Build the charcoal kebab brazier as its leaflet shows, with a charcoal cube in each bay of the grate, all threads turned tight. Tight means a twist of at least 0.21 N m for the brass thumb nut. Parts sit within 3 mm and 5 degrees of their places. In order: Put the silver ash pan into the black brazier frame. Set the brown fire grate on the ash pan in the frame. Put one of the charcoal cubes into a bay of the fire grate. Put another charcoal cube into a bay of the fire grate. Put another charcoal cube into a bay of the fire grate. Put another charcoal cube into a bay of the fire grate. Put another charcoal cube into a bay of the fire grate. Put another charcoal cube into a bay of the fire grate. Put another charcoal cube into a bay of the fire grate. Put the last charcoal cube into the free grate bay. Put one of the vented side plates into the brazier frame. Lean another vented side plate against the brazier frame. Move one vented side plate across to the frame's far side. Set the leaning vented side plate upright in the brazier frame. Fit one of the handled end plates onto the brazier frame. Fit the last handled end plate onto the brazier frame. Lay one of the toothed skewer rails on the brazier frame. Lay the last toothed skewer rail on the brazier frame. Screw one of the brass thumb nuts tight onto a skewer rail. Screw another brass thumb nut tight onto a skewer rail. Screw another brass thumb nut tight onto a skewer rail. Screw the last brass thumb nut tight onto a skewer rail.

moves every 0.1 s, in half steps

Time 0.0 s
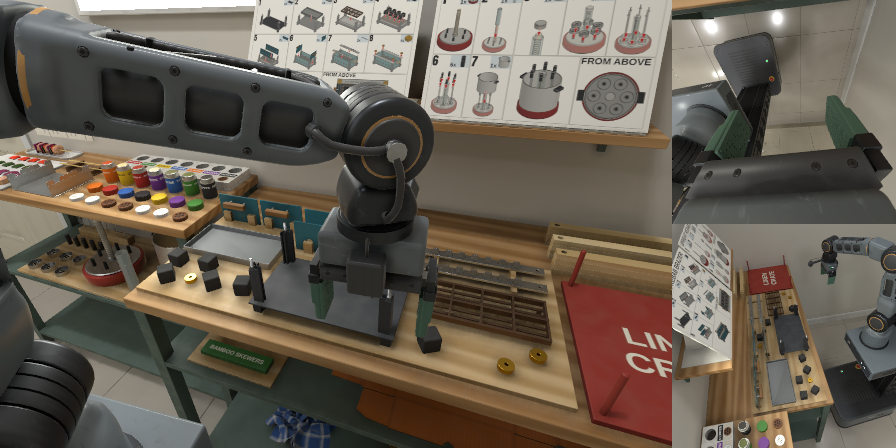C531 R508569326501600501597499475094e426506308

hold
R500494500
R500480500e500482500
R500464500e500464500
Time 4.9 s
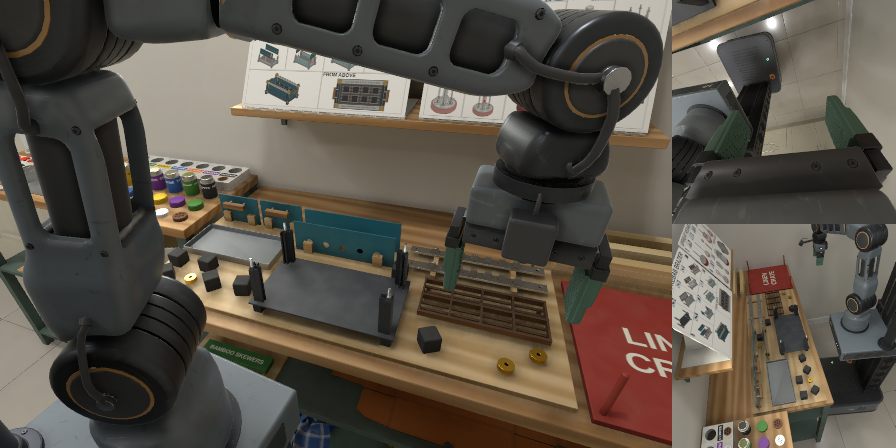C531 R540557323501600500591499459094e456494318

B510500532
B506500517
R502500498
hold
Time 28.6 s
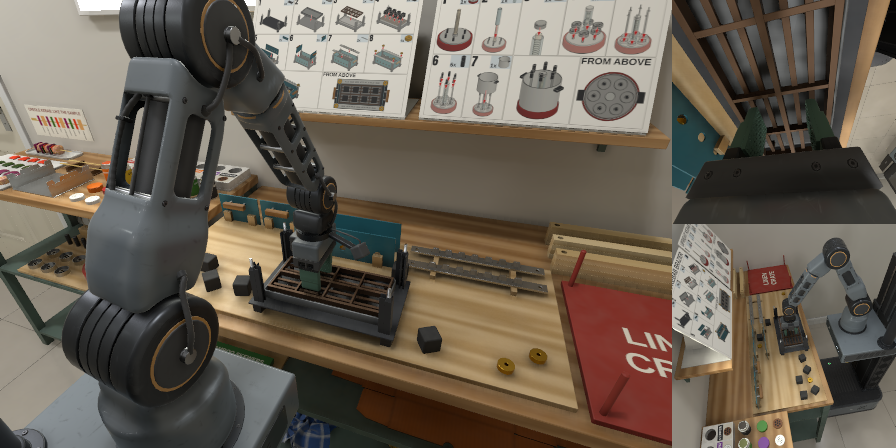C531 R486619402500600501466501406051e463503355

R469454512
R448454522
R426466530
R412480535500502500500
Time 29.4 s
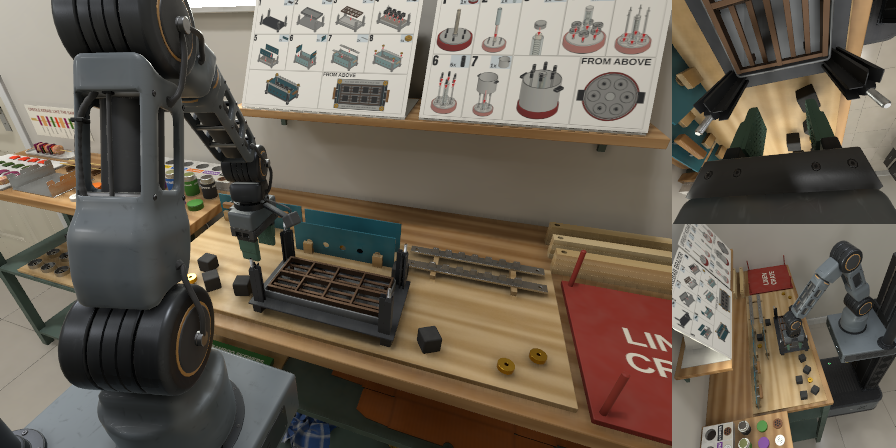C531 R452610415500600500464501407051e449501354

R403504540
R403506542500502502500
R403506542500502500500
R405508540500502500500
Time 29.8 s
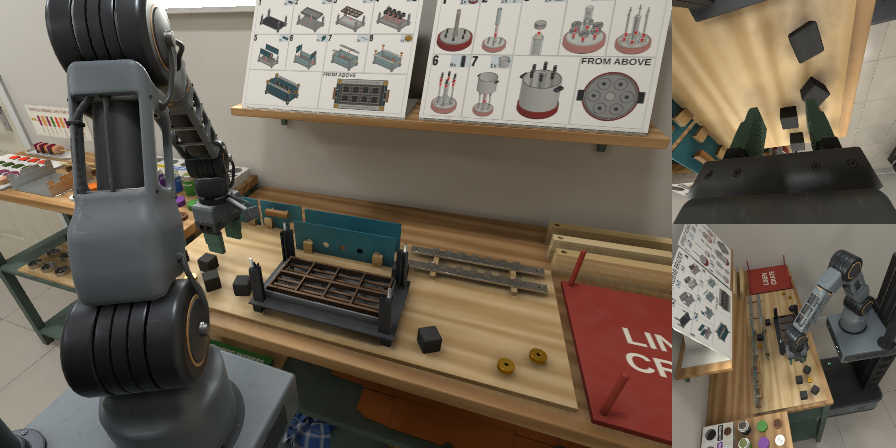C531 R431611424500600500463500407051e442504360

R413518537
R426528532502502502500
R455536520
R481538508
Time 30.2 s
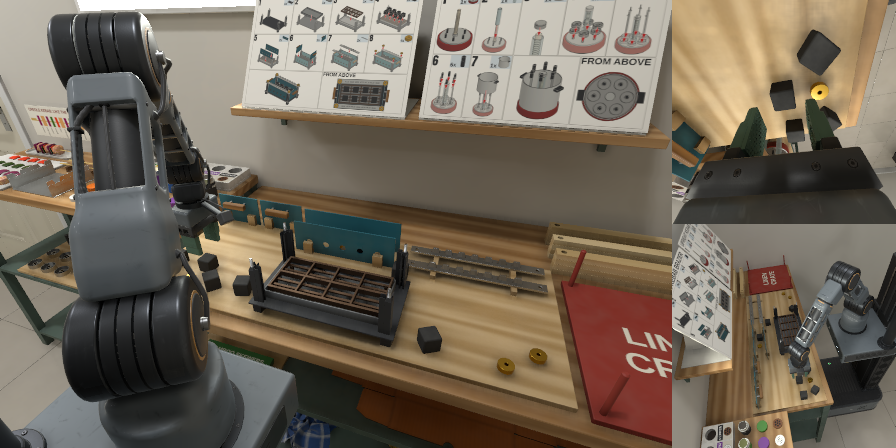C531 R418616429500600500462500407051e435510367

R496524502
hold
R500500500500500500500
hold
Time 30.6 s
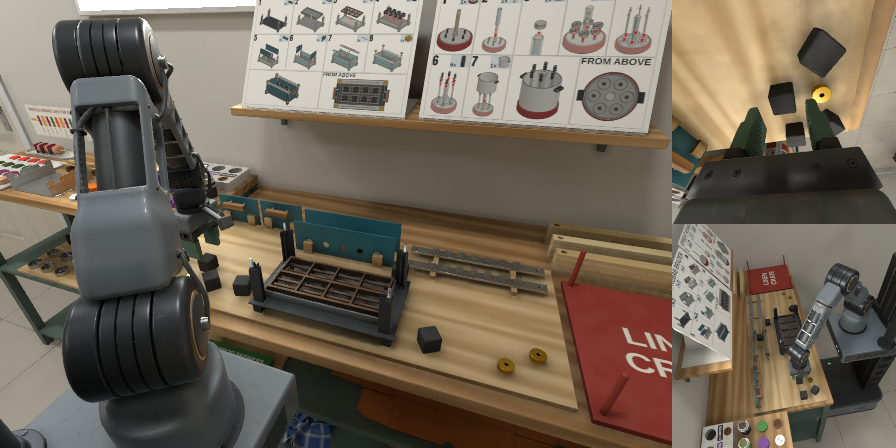C531 R418620429500600501462500407051e434511369

R500502502
R500514502
R502526502
R502538500500502500500
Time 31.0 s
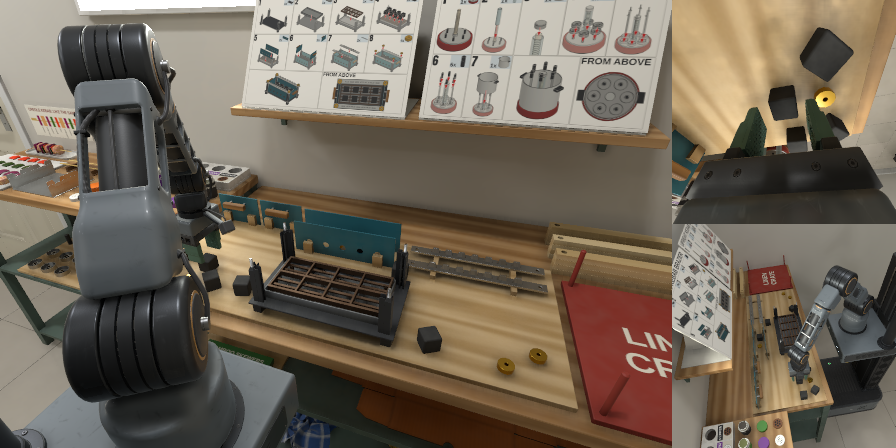C531 R418623429500600501462500408051e434513371

R500540500
R500536498
R500524500
R500512500
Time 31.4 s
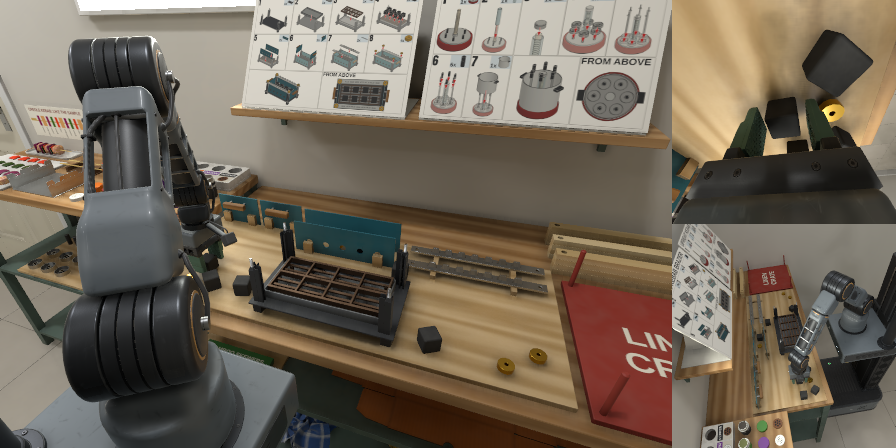C531 R418630429500600501461500408051e433516375

hold
R500500500
hold
R500500500500500500477
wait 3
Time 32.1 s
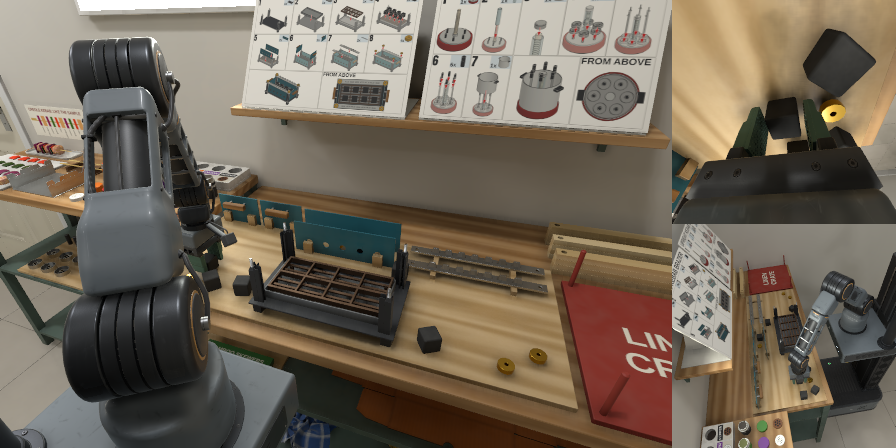C531 R418630429500600501461501408046e432516375

hold
hold
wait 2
R502498498
R502484498500500500490
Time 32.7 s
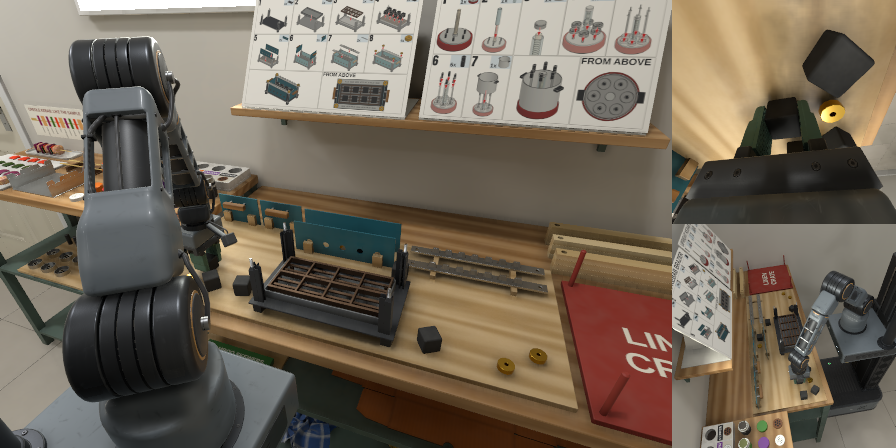C531 R418630429500600501461500408034e433516375

R504466500
R514446497
R525434492
R539430487500498500500
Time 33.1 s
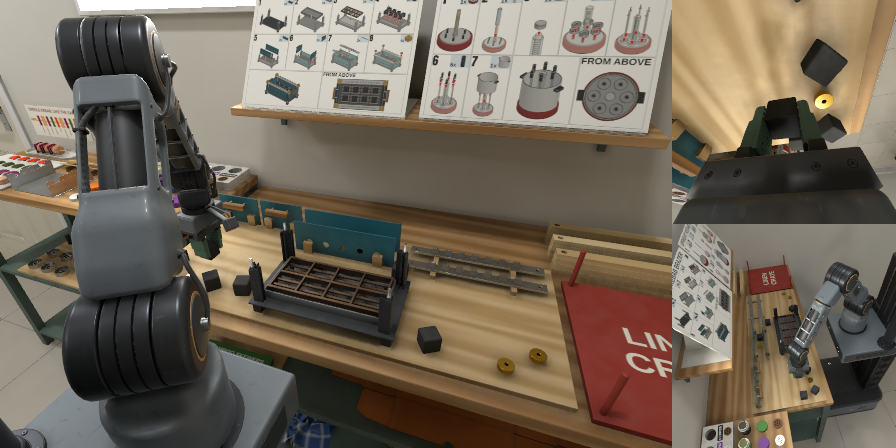C531 R422618428500600501461501408033e435511369

R553436482
R569446481
R580456476498498500500
R588464471
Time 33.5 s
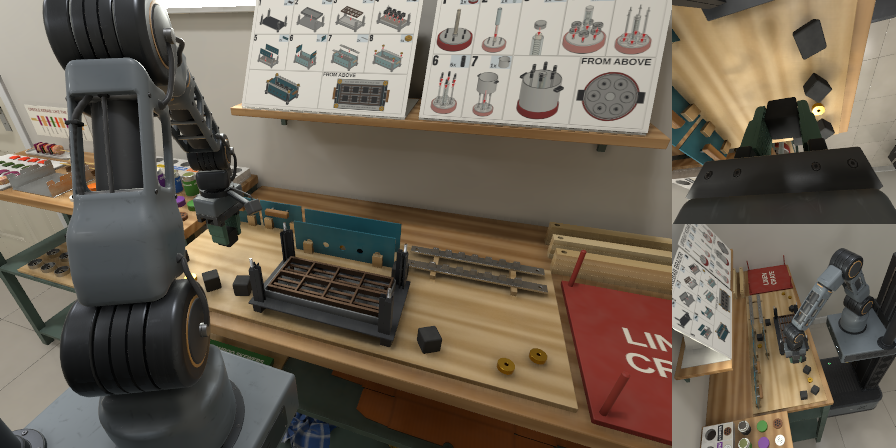C531 R437607423499600501463500407033e442503359

R594472471
R600478470500498498500
R602486468
R602492468500498498500
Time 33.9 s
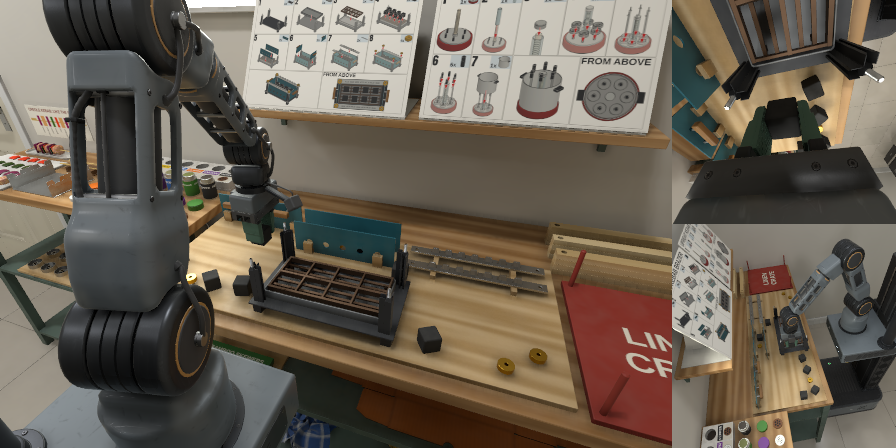C531 R458603417500600501464501407033e450500352

R602496468
R604502468500498500500
R600510470
R588524473500498498500
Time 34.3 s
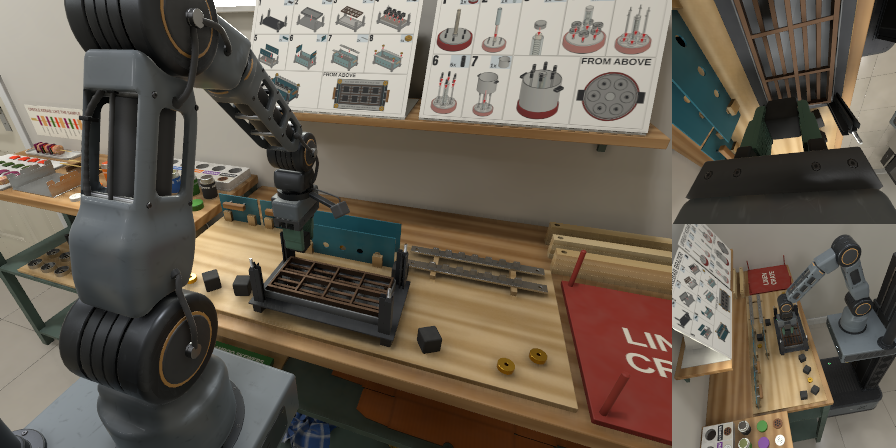C531 R479604410499600501465501406033e456499349

R573536478
R547540486
R524538494
R508524497
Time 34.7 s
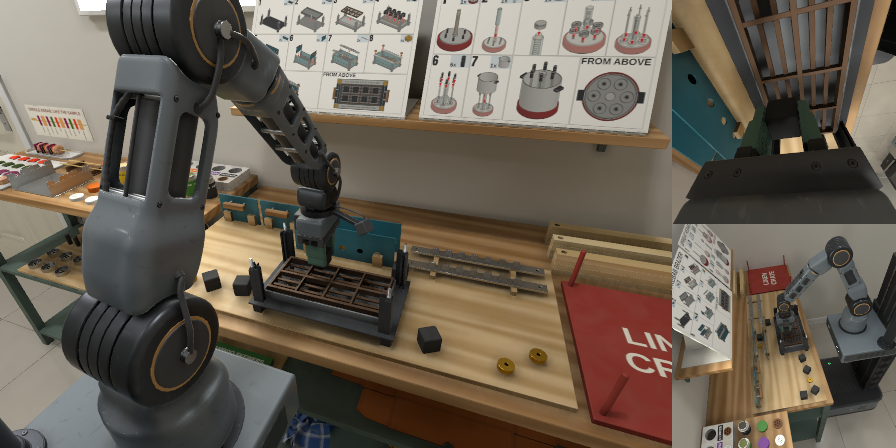C531 R488612408500600501465501406033e462502353

R502510500
hold
hold
hold
hold
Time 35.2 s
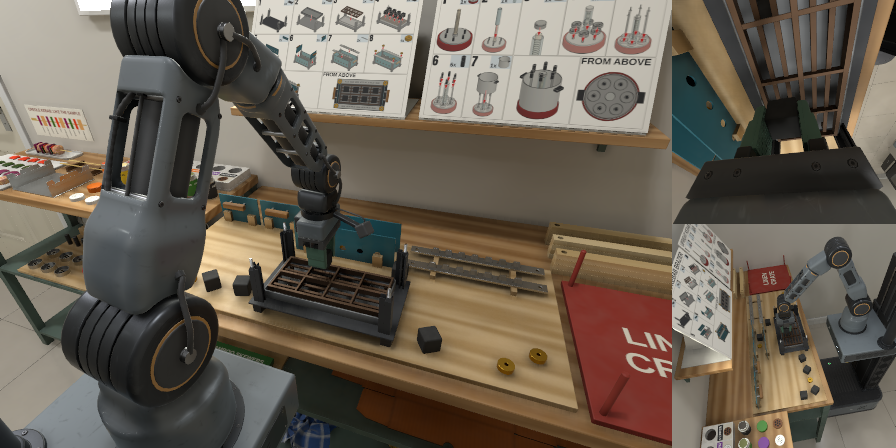C531 R488612408501600501465501406033e462502353

R500514500
R500528500
R500530500
R500522500500498500500
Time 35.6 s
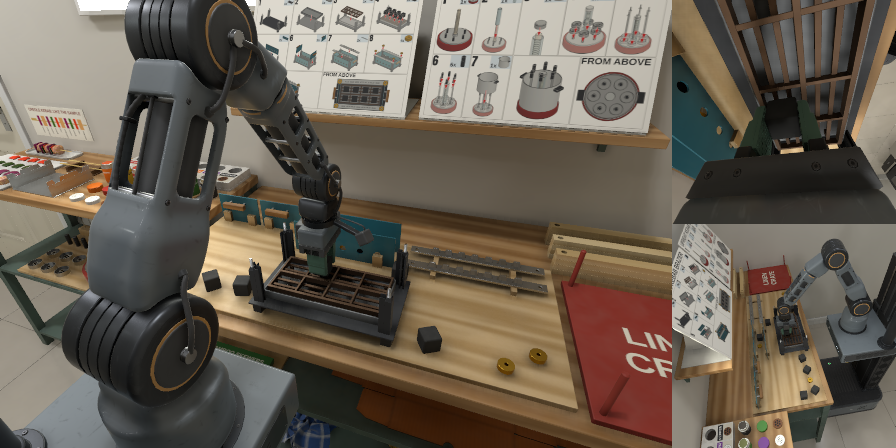C531 R488617408500600501465501406033e464504356

hold
hold
R500500500
hold
R500500500500500500517
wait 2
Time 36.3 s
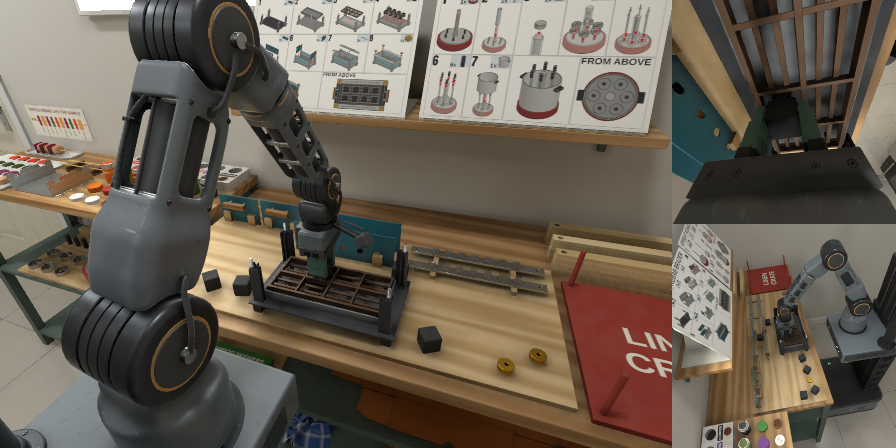C531 R488618408500600501466501406033e464504357

hold
hold
hold
hold
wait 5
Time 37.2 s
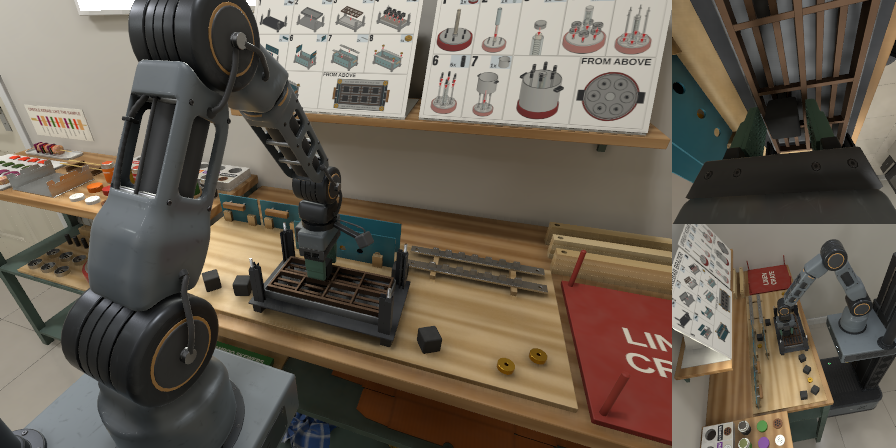C531 R488618408500600501466501406050e464504357

R500496500
R500480500
R498460500
R488440501500504500500
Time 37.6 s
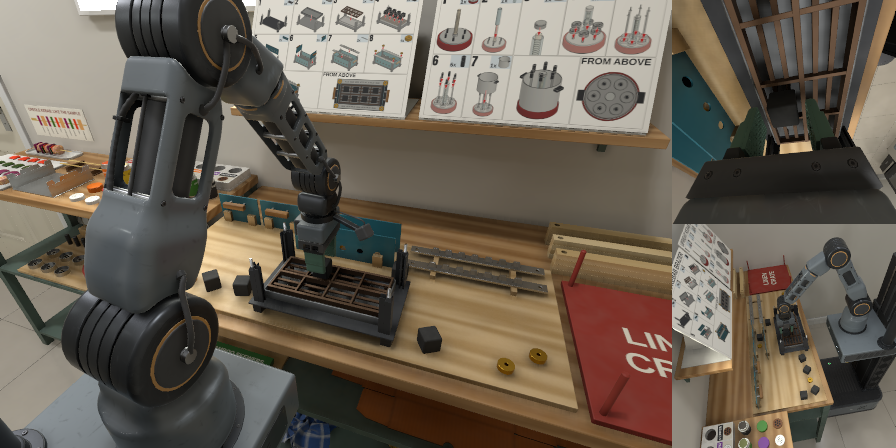C531 R488612408500600501466501406050e463503354

R474432502500508502500
R448442504500514502500
R424456506498520500500
R406476507498528500500
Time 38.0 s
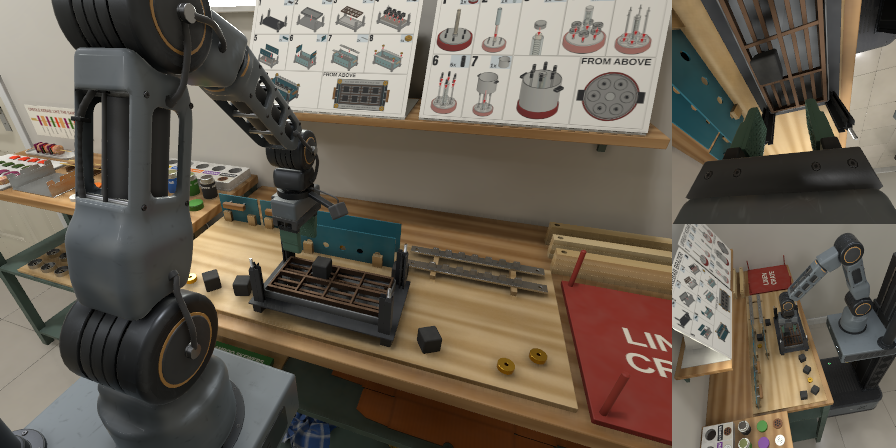C531 R475601409500600501455501411050e456498346

R398492510500536500500
R394504510500538500500
R392510510500538500500
R392514508500538502500
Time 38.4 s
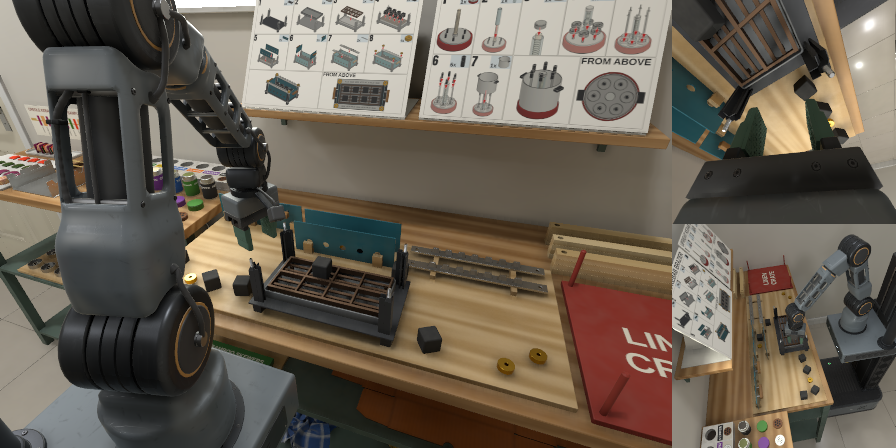C531 R452601411500600501432501427050e449497345

R394518508500538502500
R398526508500538502500
R402538510500538502500
R420552506500532500500
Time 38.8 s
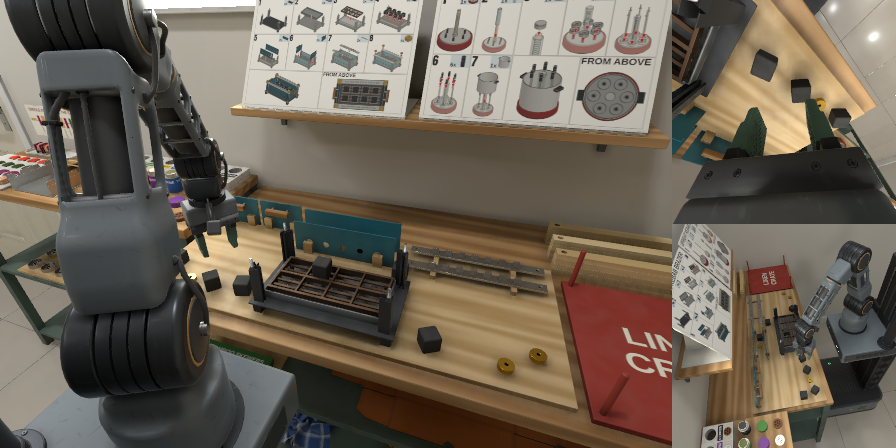C531 R431608412500600500415500448050e443499350

R440562505500526500500
R464560505500516502500
R484550503502508502500
R496528500
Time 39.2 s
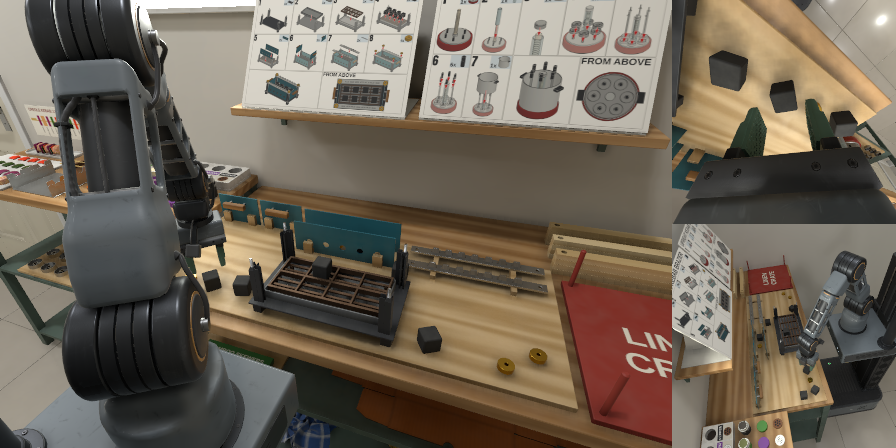C531 R425619413500600501410500457050e438504359

hold
hold
hold
R500512502
R500524502500498500500
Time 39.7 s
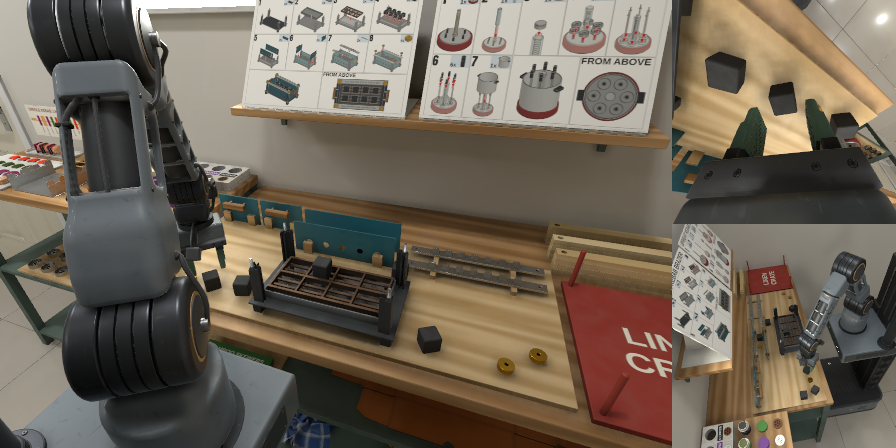C531 R425620413500600501410500457050e437504360

R500534502
R500536500
R500530498
R500522500
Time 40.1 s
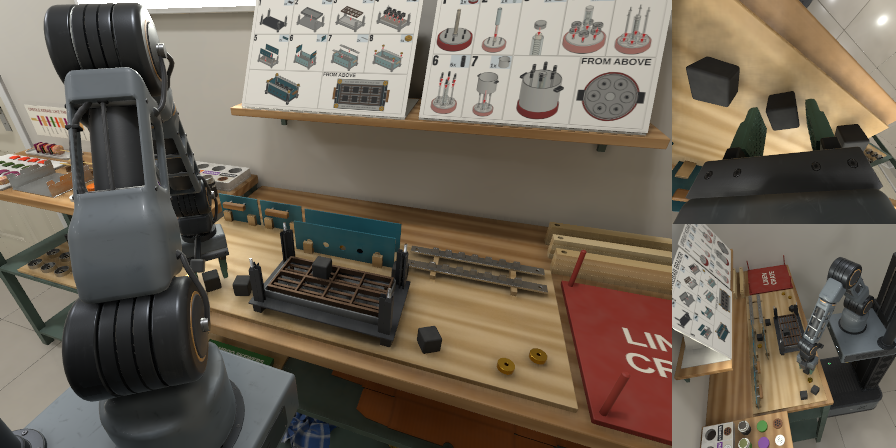C531 R425627413500600501410500456050e436508365

R502512500
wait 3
R500500500500500500477
hold
hold
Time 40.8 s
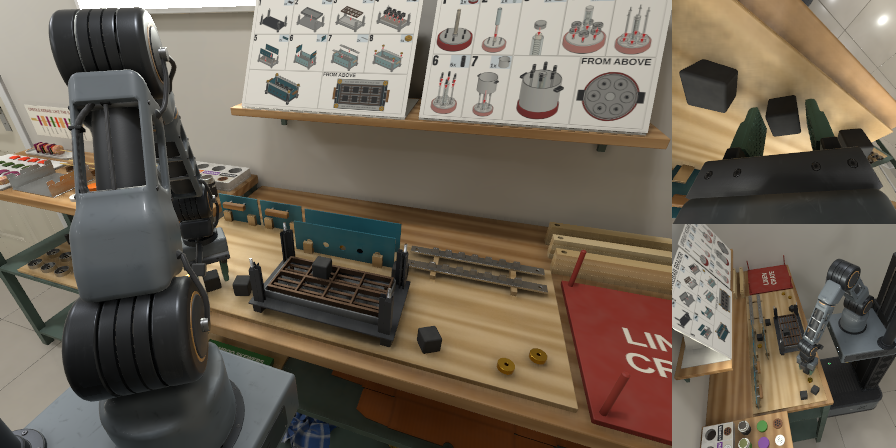C531 R425629413500600501410500456050e436509366

hold
hold
hold
hold
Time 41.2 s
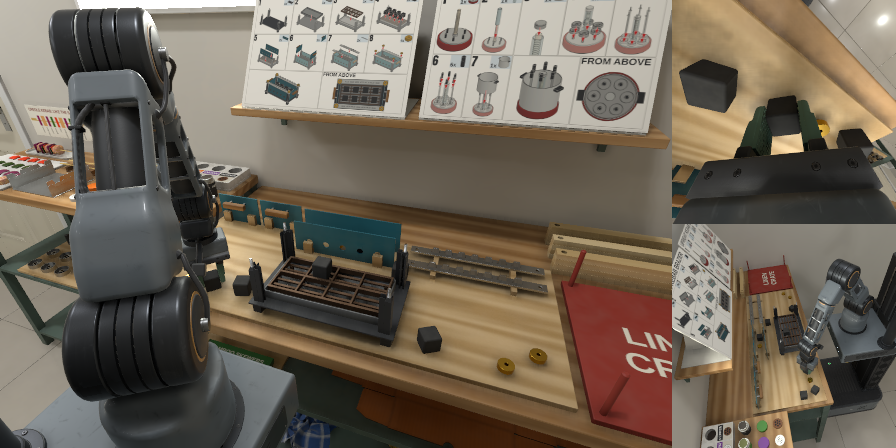C531 R425629413500600501410500456034e436509366

hold
R500490500
R500474500500500500490
R504454498500498500500
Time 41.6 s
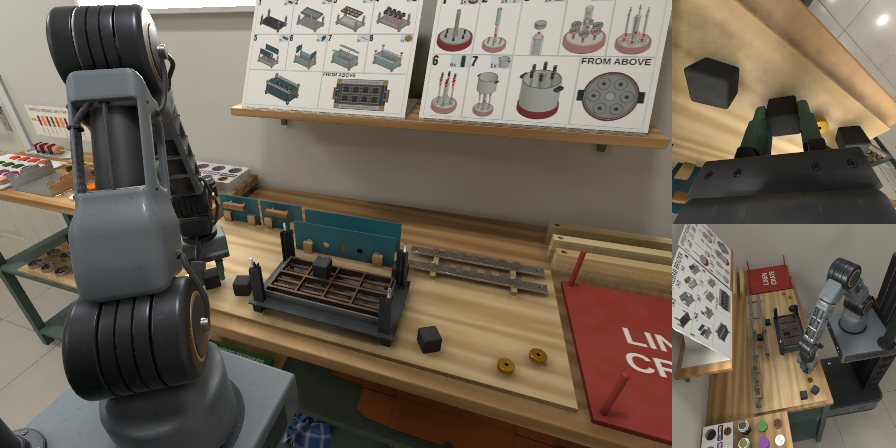C531 R425627413500600501410500456033e436507365

R510432497500494500500
R520420494500490500500
R531420492498486500500
R547426486498478500500
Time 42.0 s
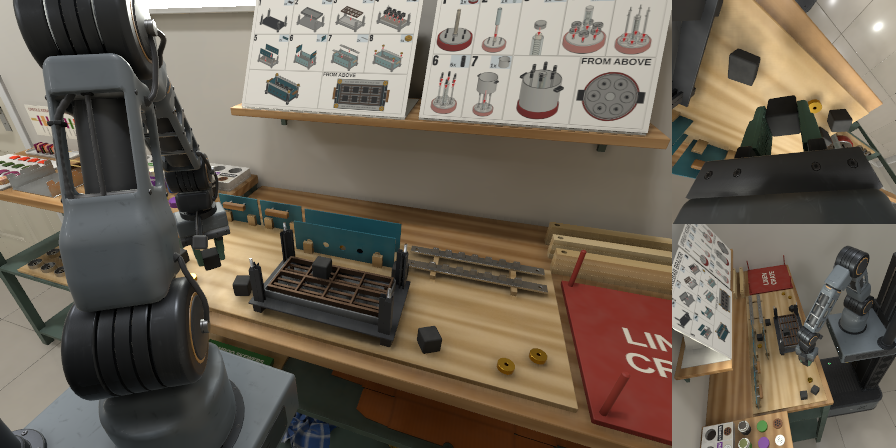C531 R429611412499600501413500450033e440500353

R563432481500472500500
R578442476500468498500
R590450473500466498500
R598462472498466500500
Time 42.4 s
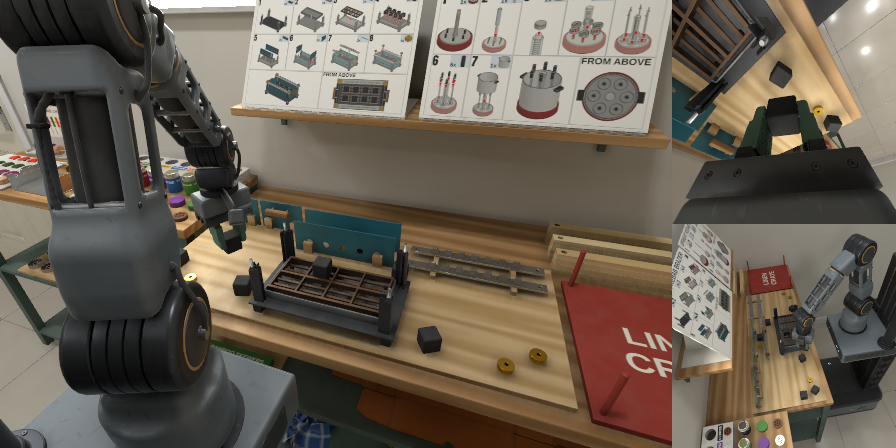C531 R445598407499600501427500432033e446496340

R604470470498466500500
R606482470500466498500
R606494470500464498500
R600506470500466498500
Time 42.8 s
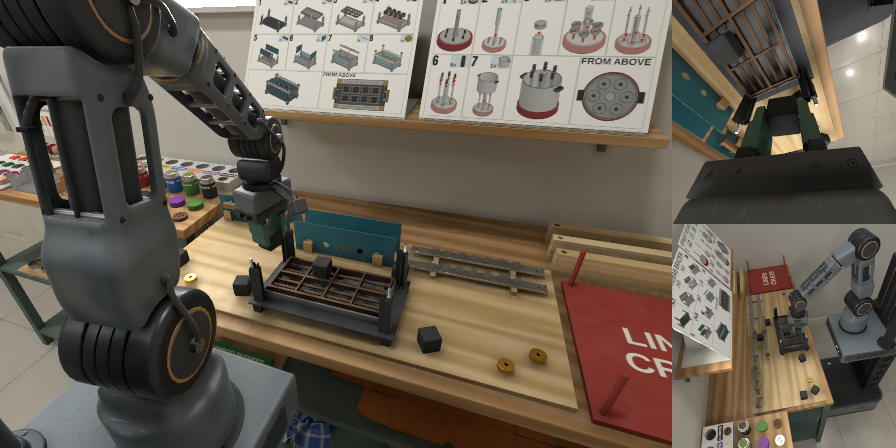C531 R467594401499600501446500416033e450494334

R588522475500470498500
R571542480500474498500
R551564486500480498500
R531570492500488498500
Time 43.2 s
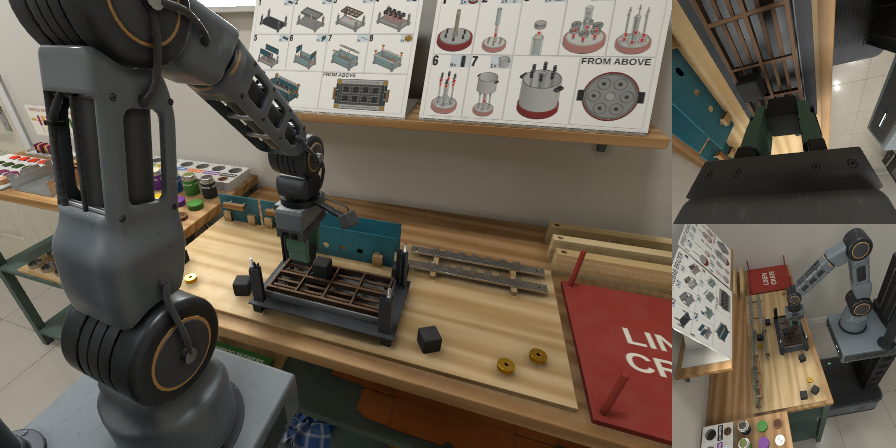C531 R482602396500600501463501407033e455496338

R514560497500494500500
R504540500
R500518500
hold
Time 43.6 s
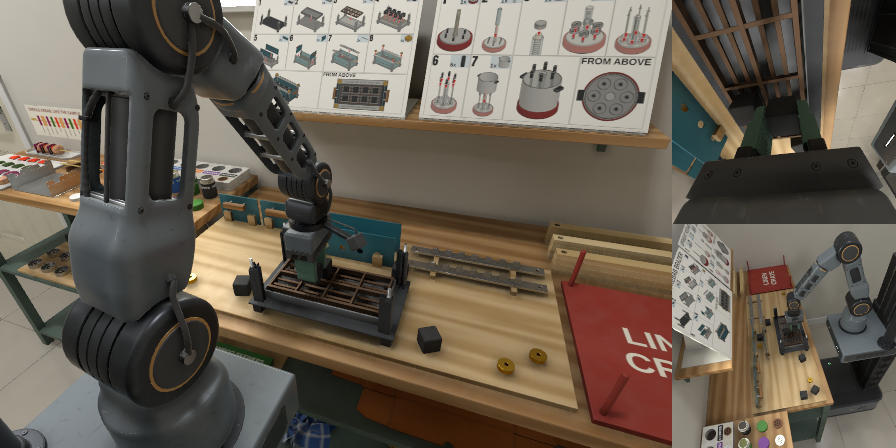C531 R484611396500600501466501406033e459498345

hold
R500500500
R500502500
R500514500
R500528500
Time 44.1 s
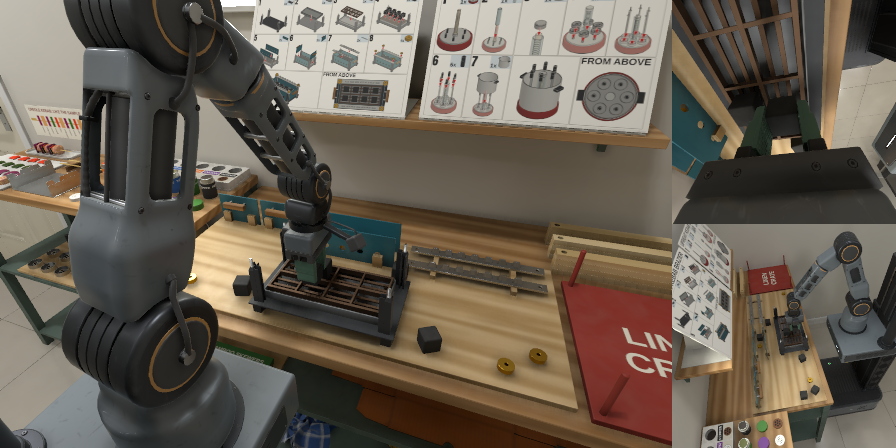C531 R484612396500600501466501406033e459498345

R502530500
R500524500
R500512498
hold
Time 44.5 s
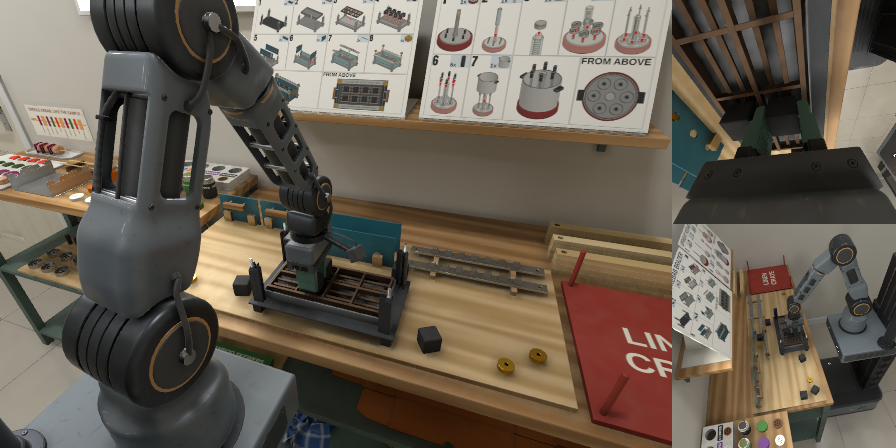C531 R484617396500600501466501406033e461500349

R500500500
hold
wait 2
R500500500500500498510
hold
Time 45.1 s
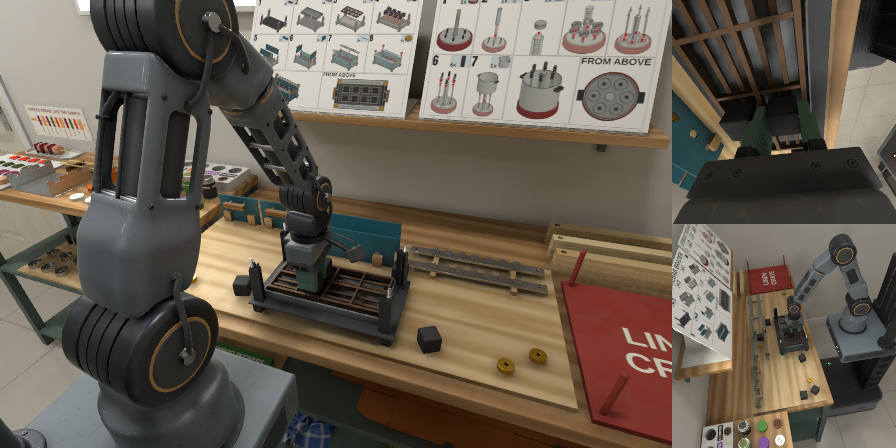C531 R484617396500600501466501406033e461500349

R500500500500500500500
hold
hold
hold
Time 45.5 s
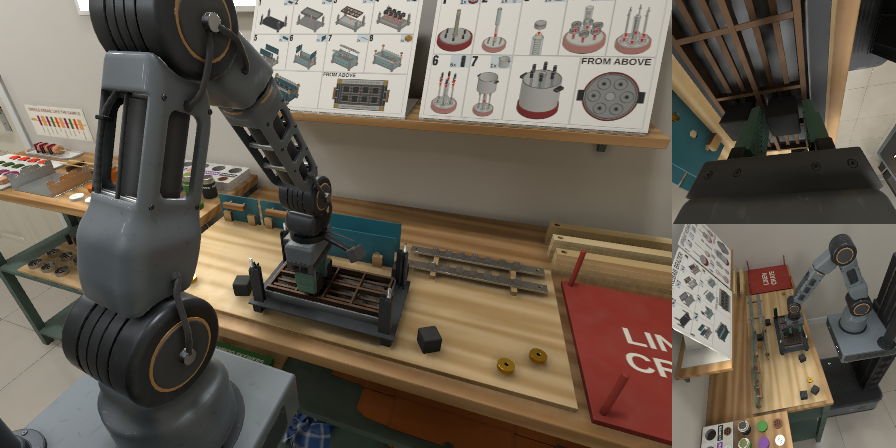C531 R484617396500600501466501406043e461500349

hold
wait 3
R500488500
R500468500
R494446502500496500500
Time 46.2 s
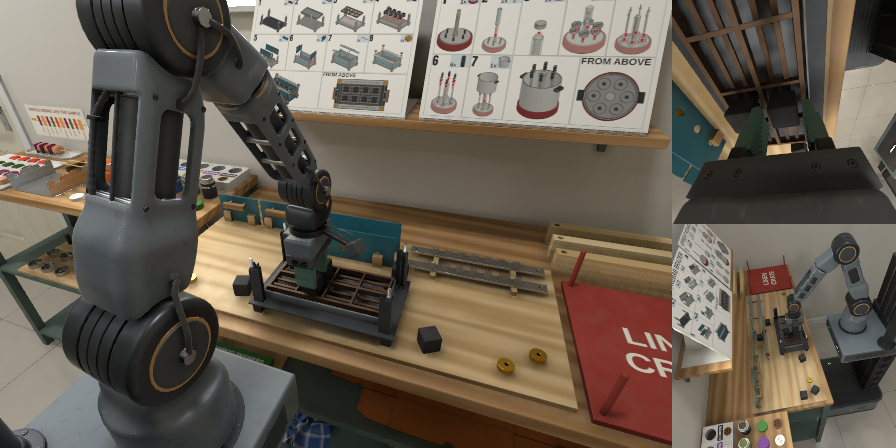C531 R484613396500600501466501406043e460499347

R485430507500492500500
R469428514500486500500
R456438522500480500500
R446456526500474500500
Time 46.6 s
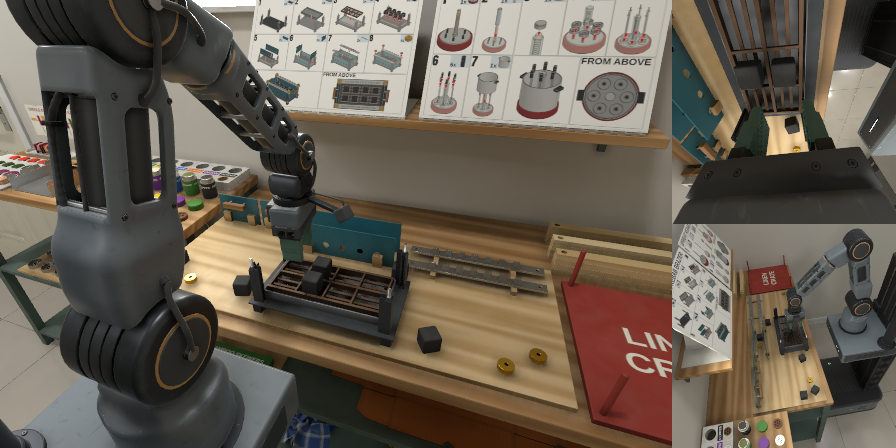C531 R476598399501600501478501403043e453495338

R436472531498468500500
R432486533498464500500
R430498534500462502500
R432506531500462502500
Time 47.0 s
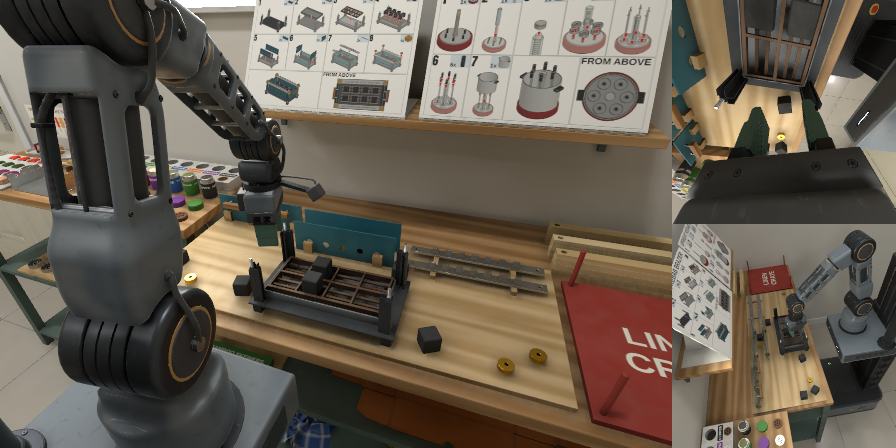C531 R464596405501600501500501400043e450495338

R432512531500460502500
R432516533500460500500
R432518533500460500500
R432520531500462502500
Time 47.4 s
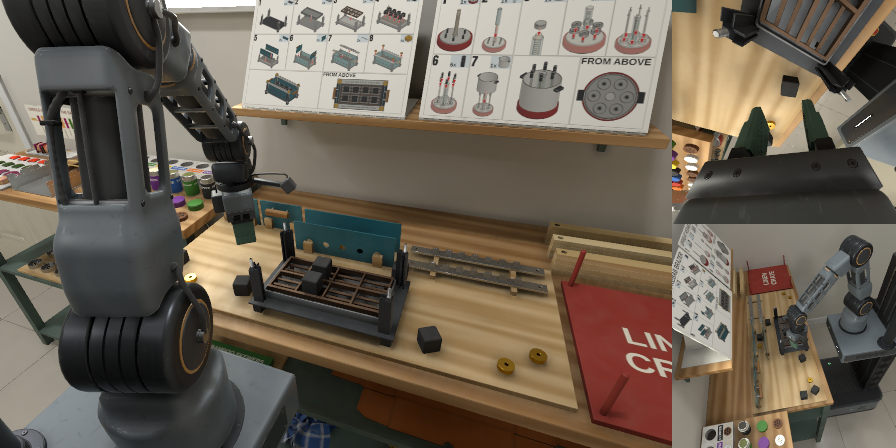C531 R447599413501600500533500406043e447497345

R434522531500462502500
R436522531500462500500
R434522531502460500500
R434522531502460502500
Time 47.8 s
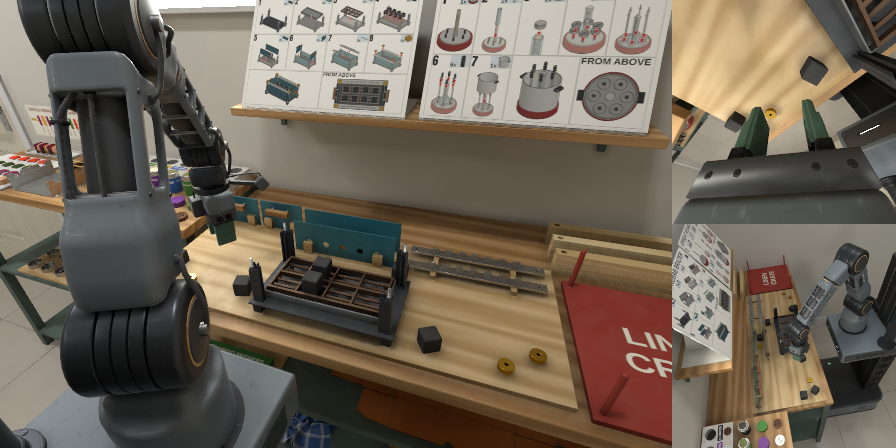C531 R435604419501600501556500417043e443500353

R434522531500462502500
R434522531500462500500
R434522531500460500500
R434524529500460502500
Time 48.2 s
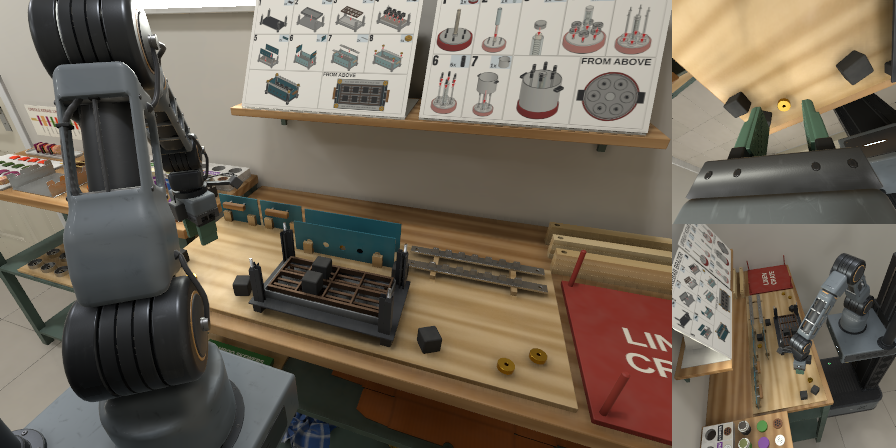C531 R419609426500600501579500439043e437505361

R434524531500462502500
R430528534500464500500
R425532536500466500500
R430536532500474500500
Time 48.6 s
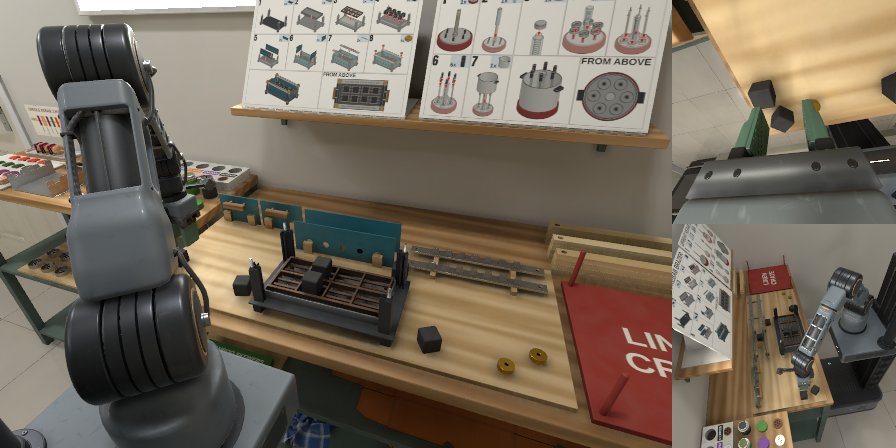C531 R405614432500600500591500460043e429512369

R450534522500486502500
R473526512502494502500
R491512507
hold
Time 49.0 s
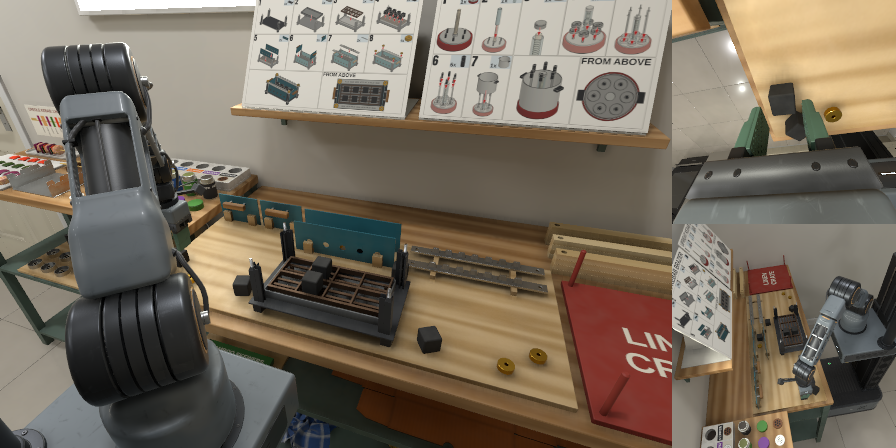C531 R398620435500600501594501466043e424518373

hold
hold
R498512500500504500507
R496526500500508500500
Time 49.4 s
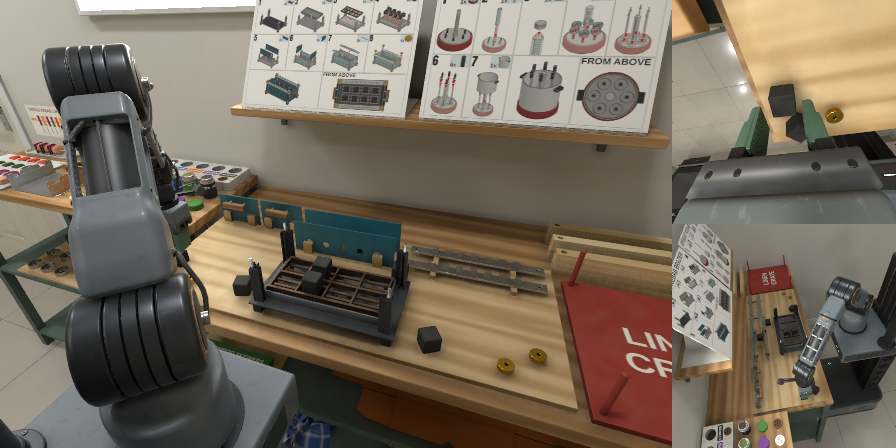C531 R398621435500600501593501464043e424518374

R498538500498508500500
R500540500500506500500
R500536500
R500526498500500500500
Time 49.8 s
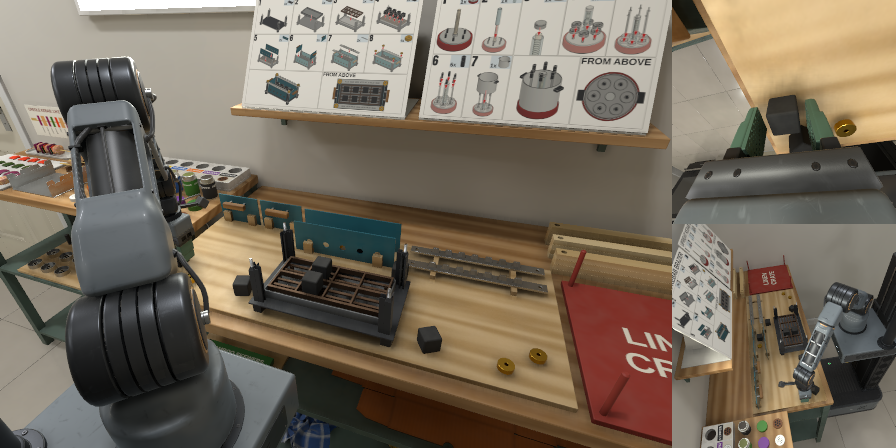C531 R397629435500600501592501461050e423522377

hold
R500502500
hold
R500500500
R500500500500500500477
hold
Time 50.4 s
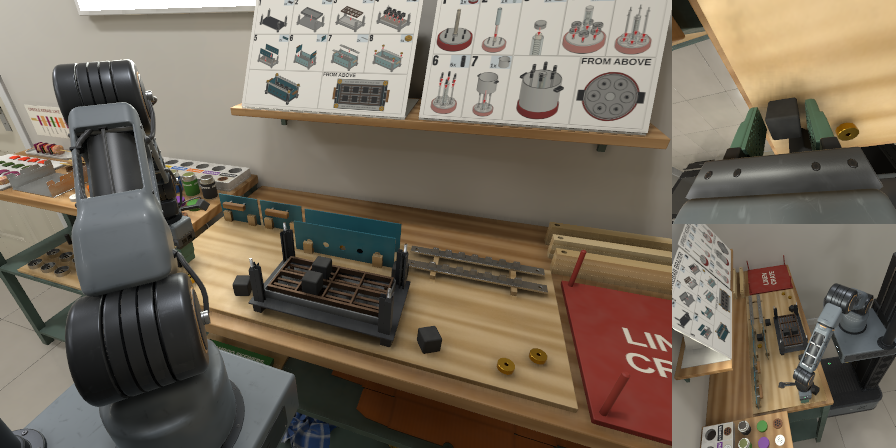C531 R397630435500600501592501461050e422523378

hold
hold
hold
hold
R502498500
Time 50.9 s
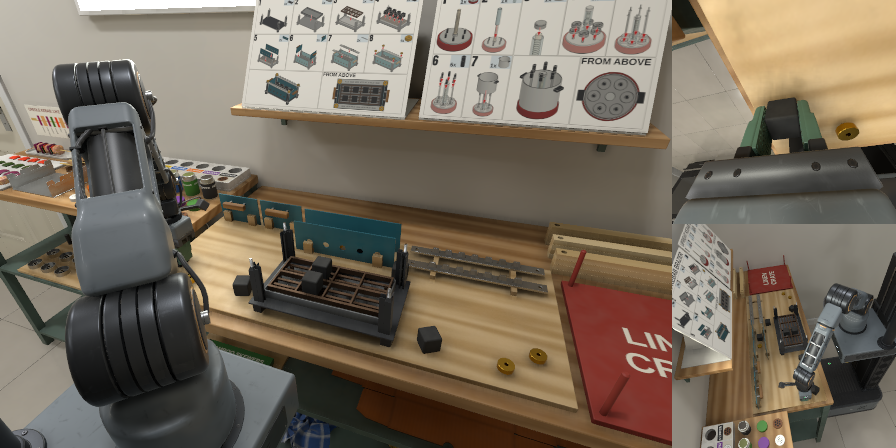C531 R397630435500600501592501461034e422523378

R508488497
R518474495500500500490
R539464487
R561460481
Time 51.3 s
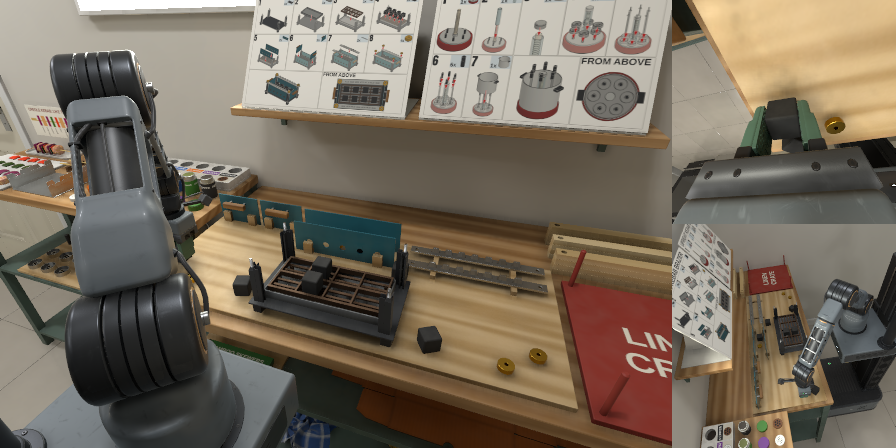C531 R401626434500600501592501461034e425519375

R578458476
R588460473500498500500
R594462473
R594464473498498498500
